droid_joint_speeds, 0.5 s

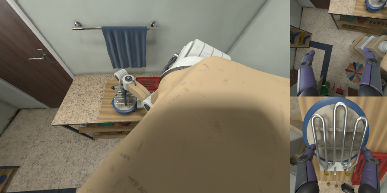R joints 14 4 18 83 1 -95 39, 402 -394 133, 3 0 -100, 52 -85 2, 121, tips 0 -69 148, 0 69 148. L joints 16 136 27 143 -43 37 -139, 301 276 590, 38 -20 -90, -71 -69 -15, 126, tips 0 75 146, 0 -74 147. Torso joints 707. Base. Head -63 55. Camera 71 -64 787, 25 -51 -82, -89 -46 2

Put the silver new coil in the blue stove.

[-0.03, -0.02, -0.02, -0.09, 0.01, 0.12, 0.01, 0.15, 0.000, 0.000, 0.000, 0.000, 0.000, 0.000, 0.00, 0.00, 0.00, 0.00, 0.00, 0.00, 0.00, 0.00, 0.000, 0.000, 0.000, 0.000, 0.000, 0.000, 0.000, 0.000, 0.000, 0.000, 0.00, 0.00]
